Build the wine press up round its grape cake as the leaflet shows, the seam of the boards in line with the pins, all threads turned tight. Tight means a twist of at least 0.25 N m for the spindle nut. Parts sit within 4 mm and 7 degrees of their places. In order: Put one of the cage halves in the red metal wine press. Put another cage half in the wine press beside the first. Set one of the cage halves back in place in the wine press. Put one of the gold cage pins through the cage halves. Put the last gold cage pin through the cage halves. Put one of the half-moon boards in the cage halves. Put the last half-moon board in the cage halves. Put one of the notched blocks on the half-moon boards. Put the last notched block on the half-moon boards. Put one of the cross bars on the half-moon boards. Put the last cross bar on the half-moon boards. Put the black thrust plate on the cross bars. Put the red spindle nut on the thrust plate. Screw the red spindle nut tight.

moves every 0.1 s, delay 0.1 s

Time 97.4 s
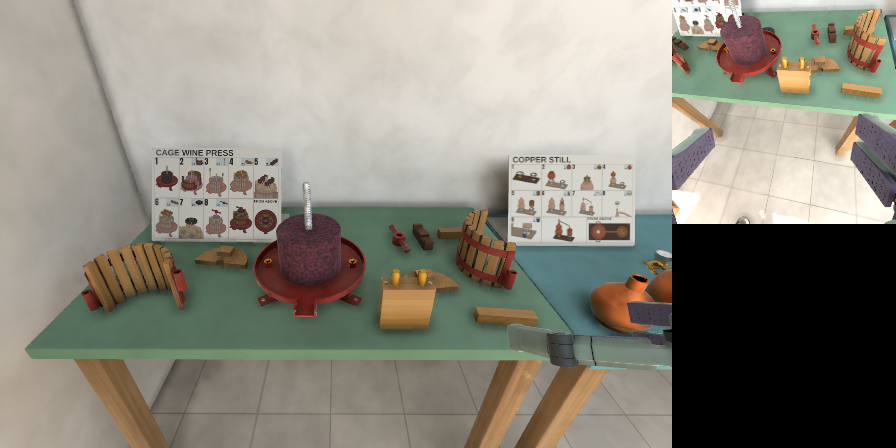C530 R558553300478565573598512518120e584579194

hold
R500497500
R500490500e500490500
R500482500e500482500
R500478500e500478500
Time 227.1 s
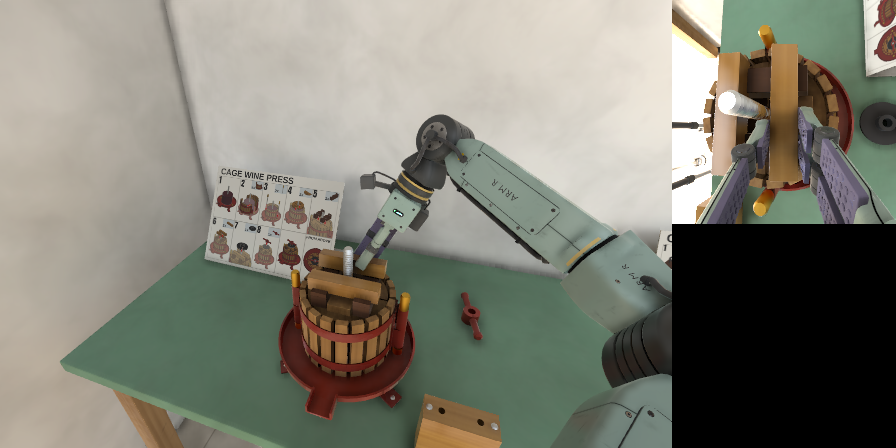C530 R520587374454589499530517594025e583560296

R500500502
R500500501503500499500
R500500499507500498500
R500501498509500497500
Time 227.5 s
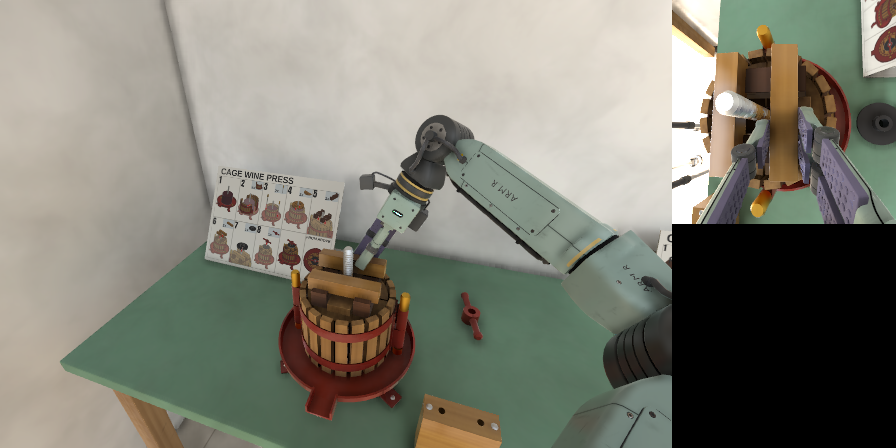C530 R519588374455589502530513594025e583560296

R500501498508500498500
R499502498507500498500
R500503498505500499500
R500503499
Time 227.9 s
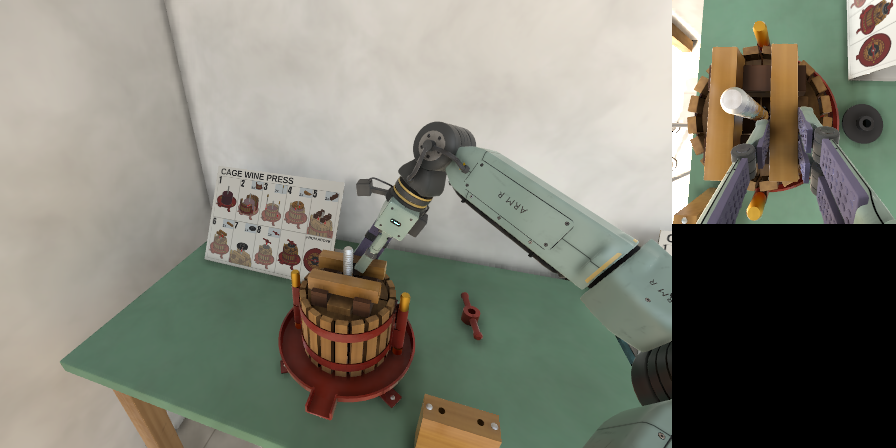C530 R519588373458590512530501595025e586560291

R500503499
hold
R500502499
R500502500
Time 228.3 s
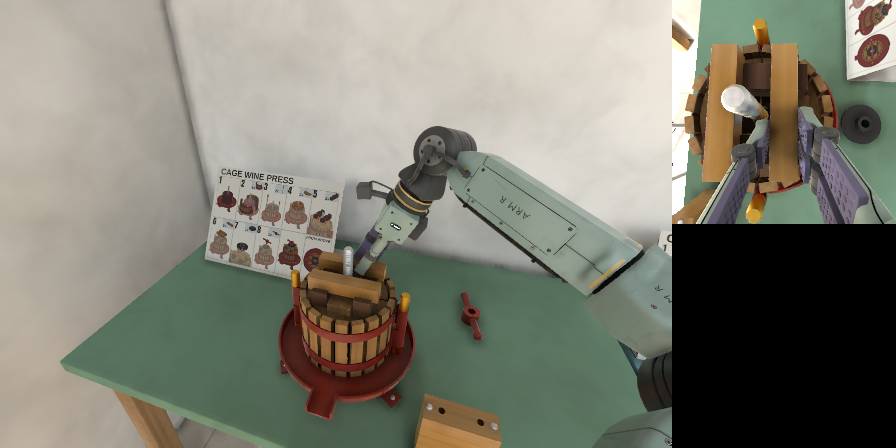C530 R519589373458590513530500595025e587561290

R500500500
hold
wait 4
R500500500500500499514
hold
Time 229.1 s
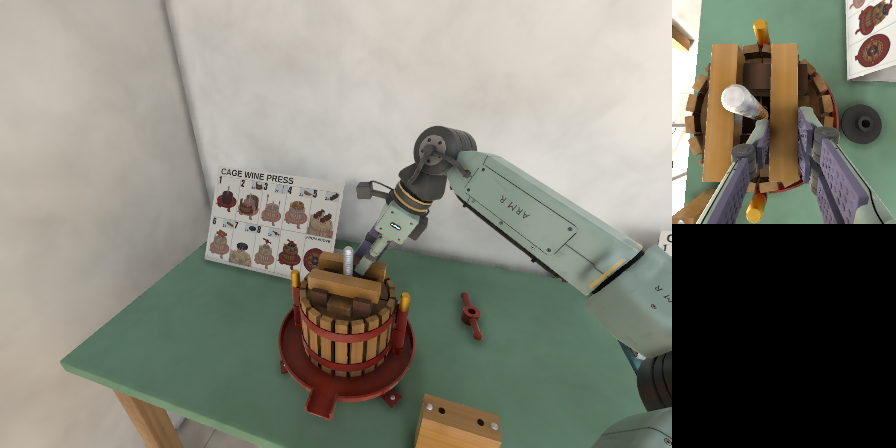C530 R519589373458590513530500595025e587561290

hold
hold
hold
hold
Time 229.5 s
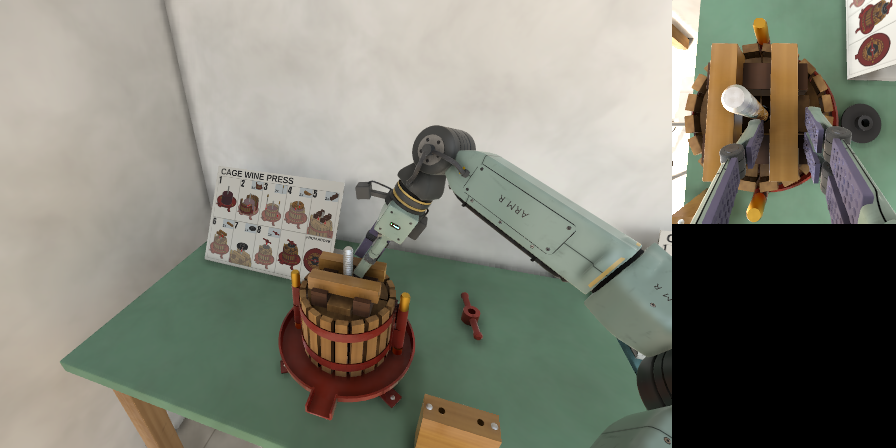C530 R519589373459590513530500595040e587561290

R500499500
R502494500
R504488499
R507481499
R508478501
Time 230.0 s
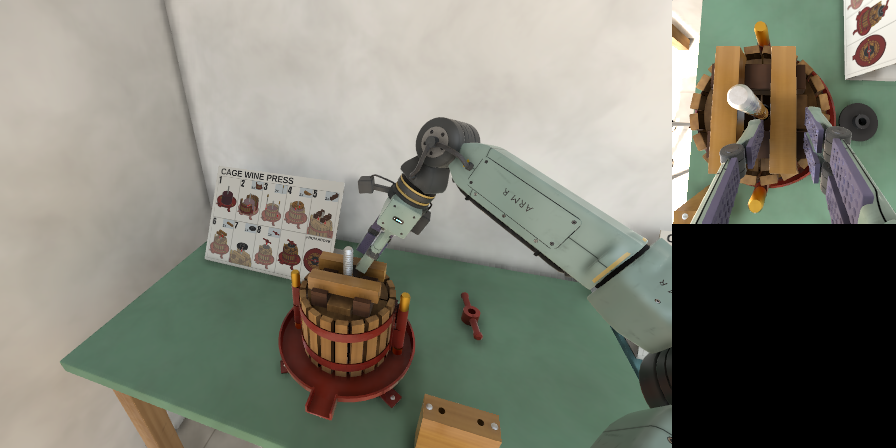C530 R521585373459590513530500595040e586559289

R508483511
R508493523500501500500
R509507533500504500500
R510519539500507500500
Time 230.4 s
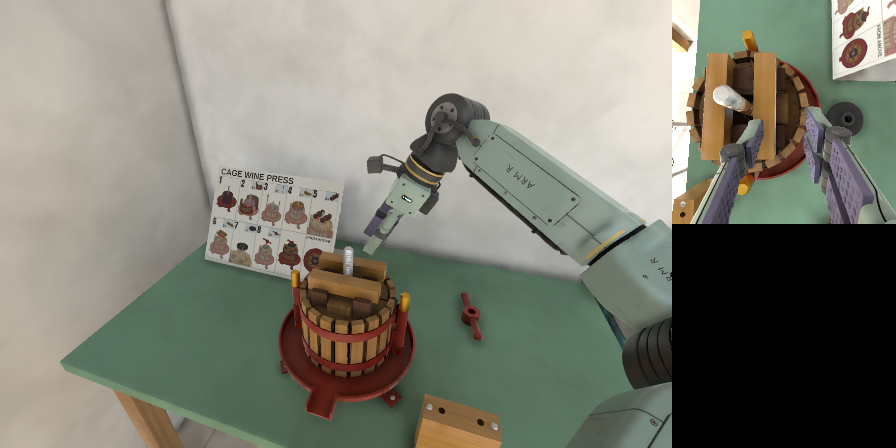C530 R524580378459590513531500595040e584557293

R511529544501511500500
R511536545501515500500
R511541544501518499500
R510544541501519499500
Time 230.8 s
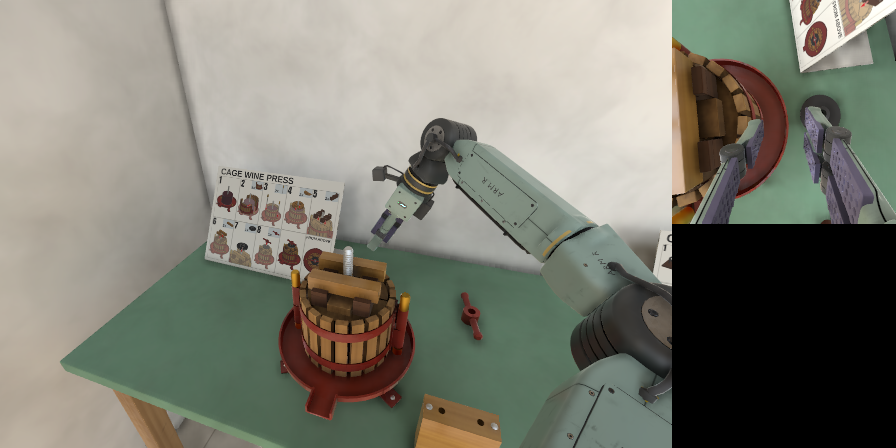C530 R529593399462590520548501588040e578561302

R509547536501518500500
R508551532501517500523
R505547522501514499500
R503541513501510499500
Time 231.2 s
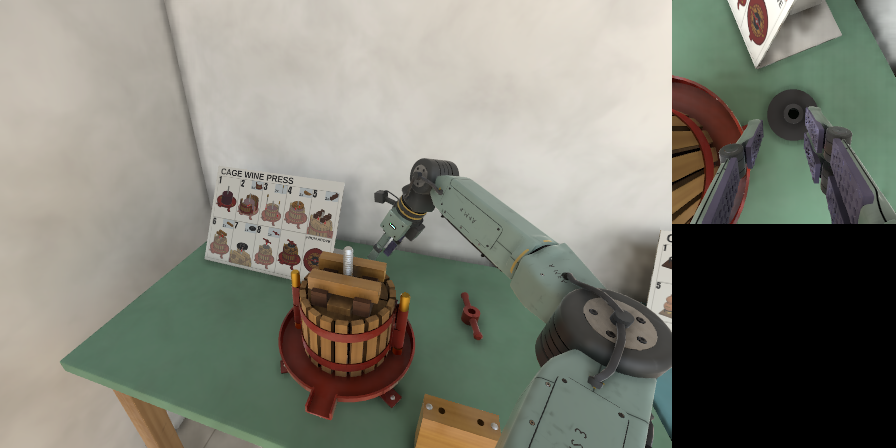C530 R533614414468590529569501573042e575569308

R502529506501506500500
R501519502501503500500
R500509500
hold
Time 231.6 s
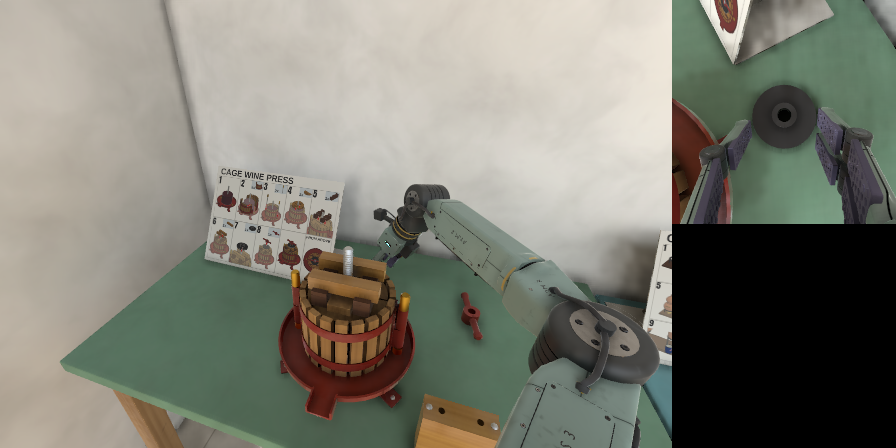C530 R533625416471590532574500567063e575575309

hold
hold
R499505501
R498512503
R495522506
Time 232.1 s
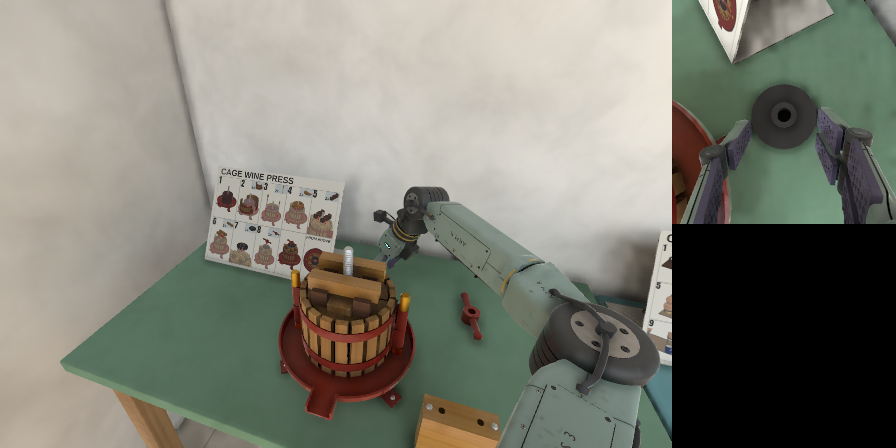C530 R533626416471590532574500567063e575575309

R494529507
R494529506
R495524505500501500492
R496517504
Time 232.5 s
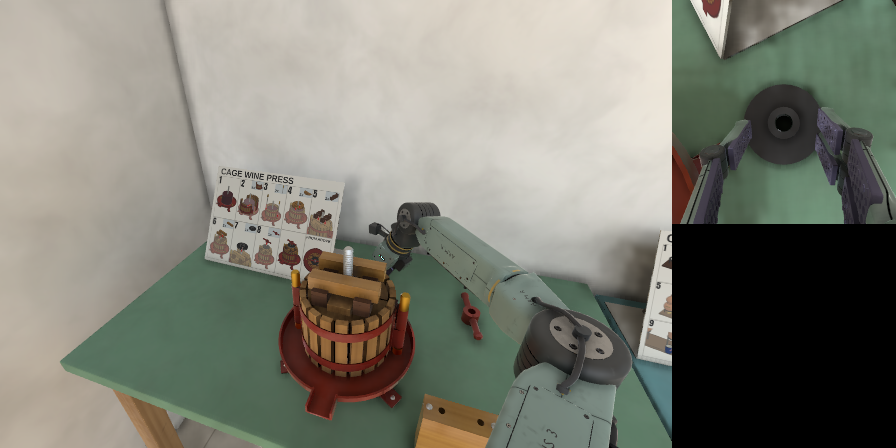C530 R531638419471590532574500567063e572581312

R497513503
R499507502
hold
hold
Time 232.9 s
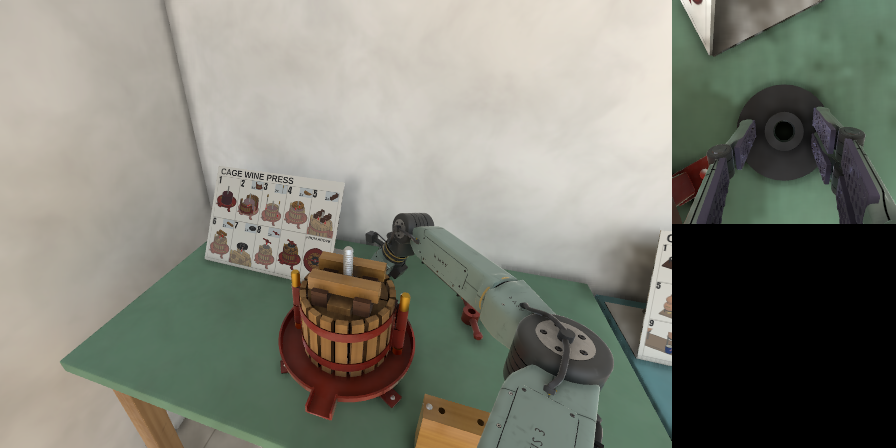C530 R530643420471590532575500567055e571584313

R500500500500500500460
R500500500500500500460
R500500500500500500460
R500500500500500500460
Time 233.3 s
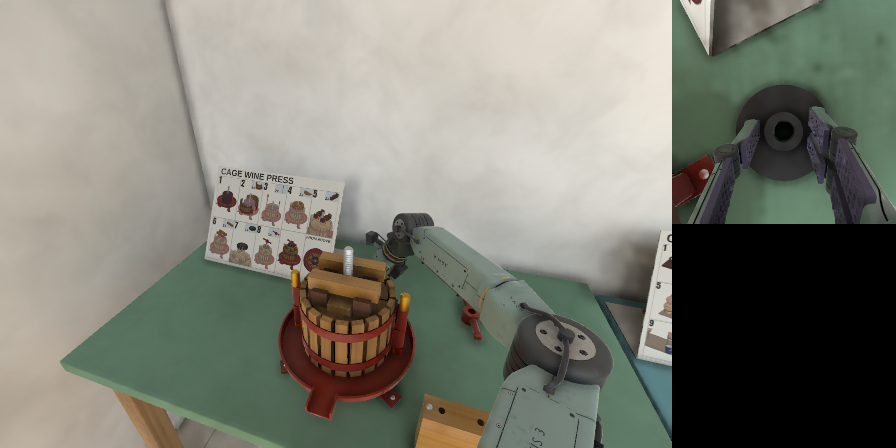C530 R530643420471590532575500567043e571584313

R500500500500500500461
hold
R500499500
R500496500
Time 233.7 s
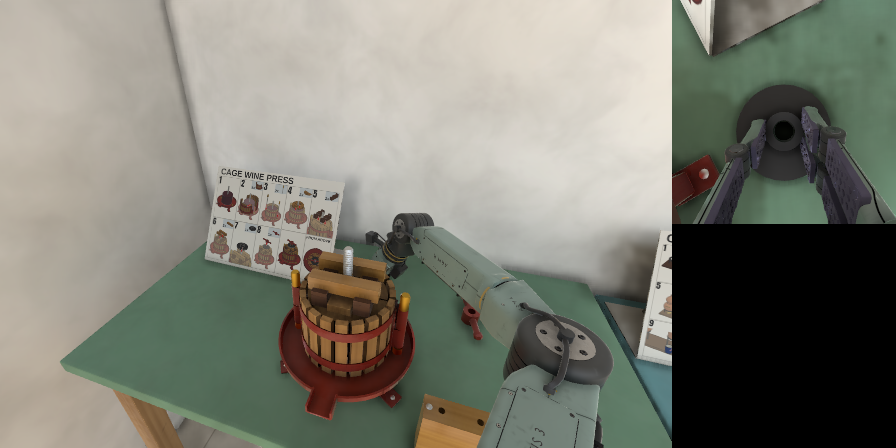C530 R530643420471590532574500567033e571584313

R500490500
R500481500
R500475500
R500478499
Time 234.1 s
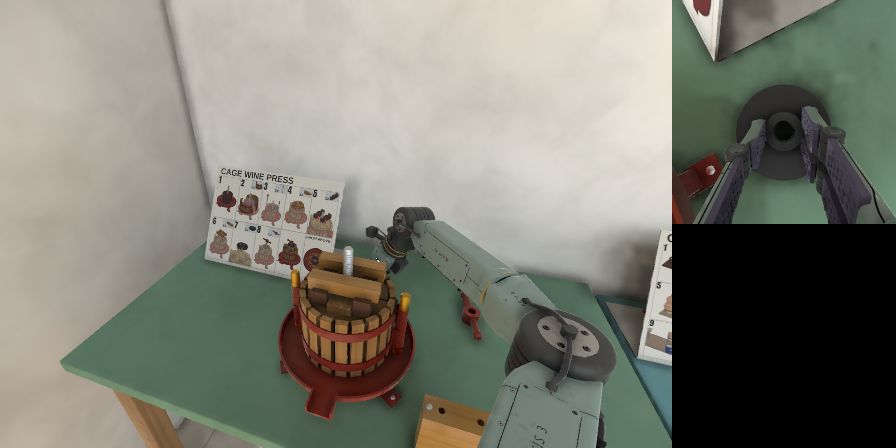C530 R530638420471590532575500567033e571582313

R500484500
R500492500
hold
hold
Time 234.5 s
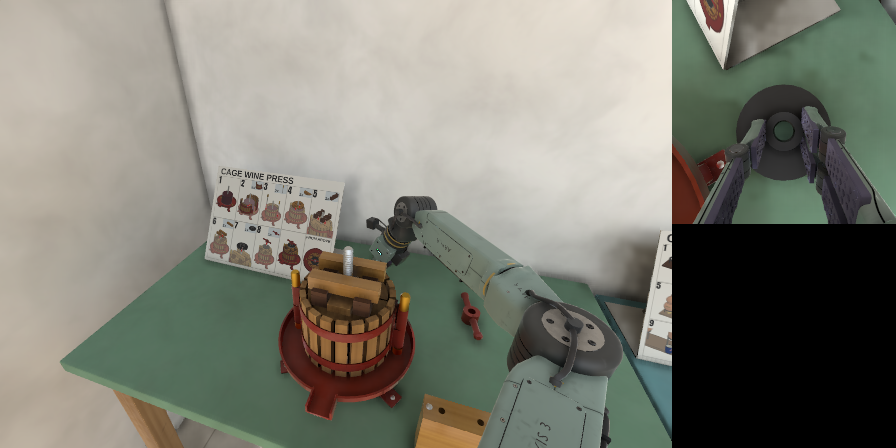C531 R530633420471590532575500567033e571579313

hold
R500492499
R500485499501502500500
R500473498501504500500
R499462496500507500500
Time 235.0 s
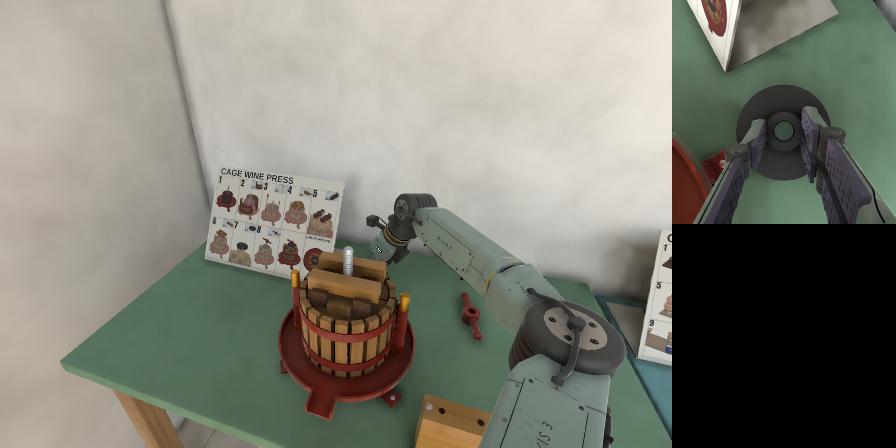C531 R530631420472590533575500566033e571577313

R497452492500510500500
R495446487500513500500
R494444481500516501500
R492445477500518501500
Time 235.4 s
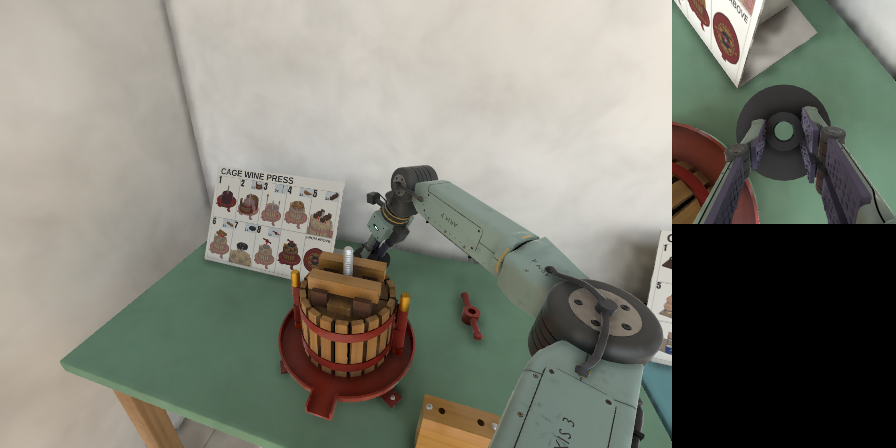C531 R529612417477590537584499554033e573565309

R491449473500519500500
R488451468500521500500e502471483
R486454464500521500500e504489490
R487458463499521500500e503497495
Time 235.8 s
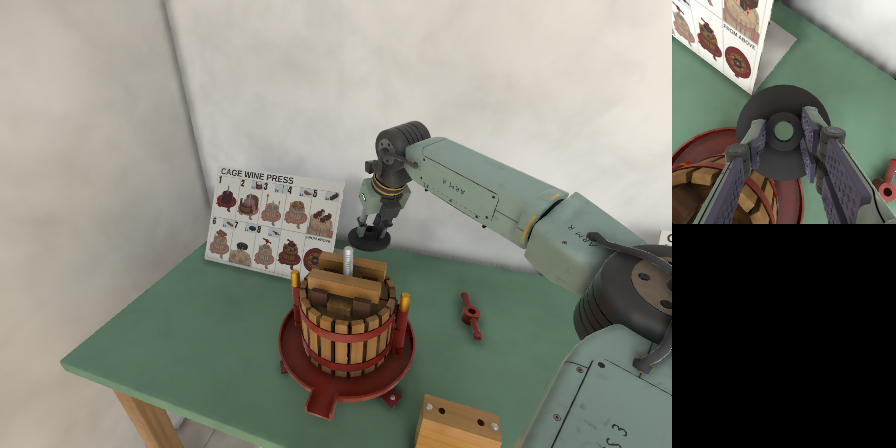C530 R524589405489590542596499526033e574549301

R486458461499521500500e499494497
R486459460500520500500e496491498
R486462459500518500500e495488498
R486465459500517500500e493481495
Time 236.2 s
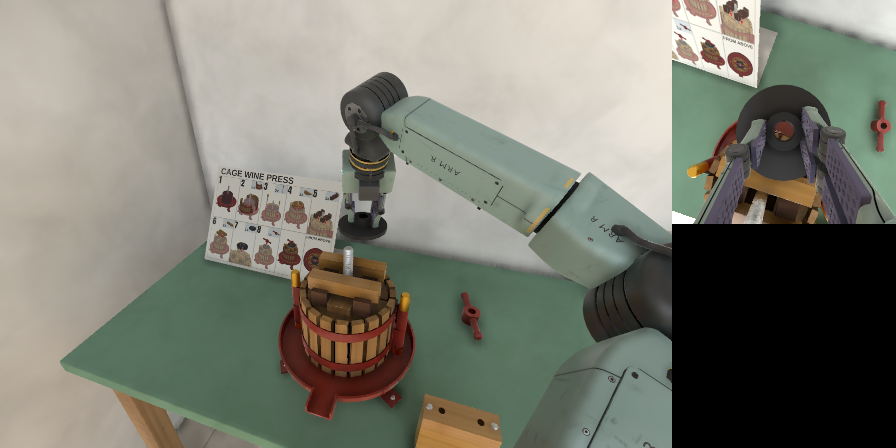C530 R518571388503590544600499495033e575546299

R486475462500513500500e494479492
R488487468499509500500
R492502476499507500500
R494514483499506500500
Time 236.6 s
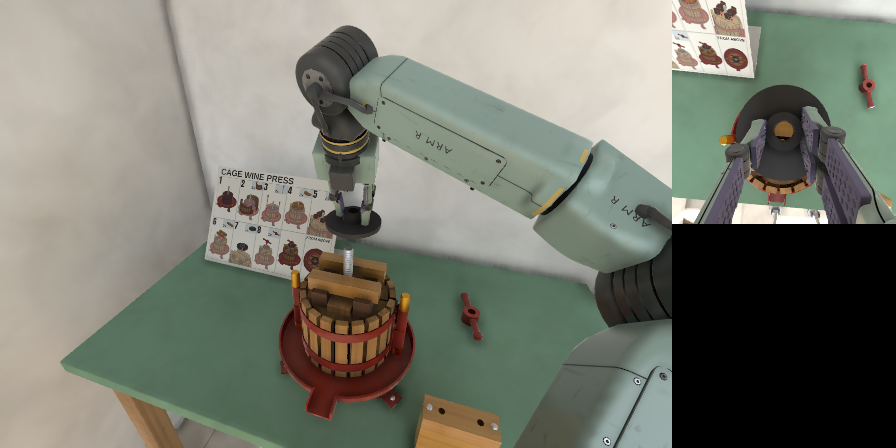C530 R512561371512590542597499475033e573539296

R497517490
R499513496500502501500
R500506499
hold
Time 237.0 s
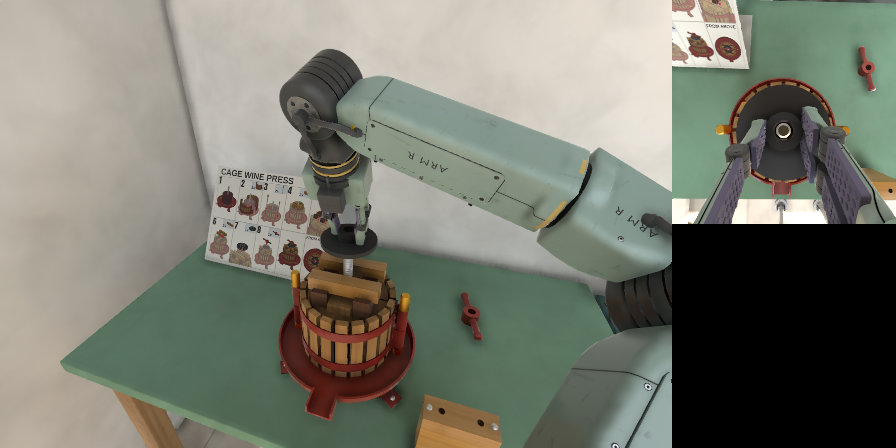C530 R510567366514590541595499469033e574540294

hold
hold
R500500500
R500502500
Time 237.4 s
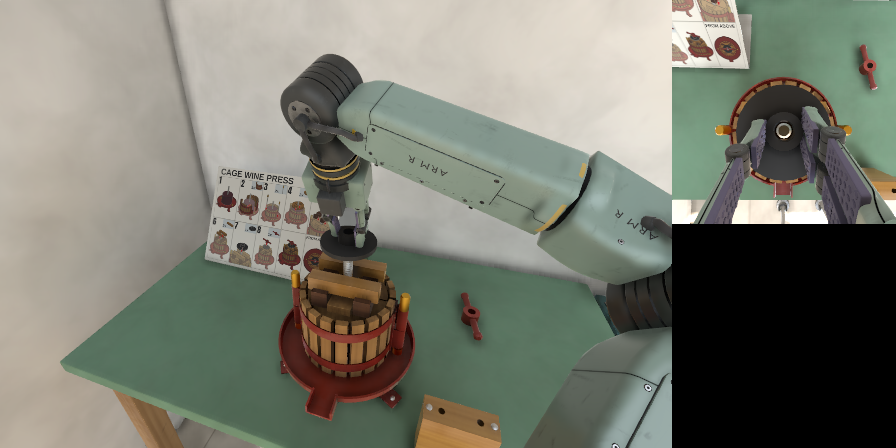C530 R510568366514590541595499469033e574540294

R500503499
R500502499
R500503500
R500504500
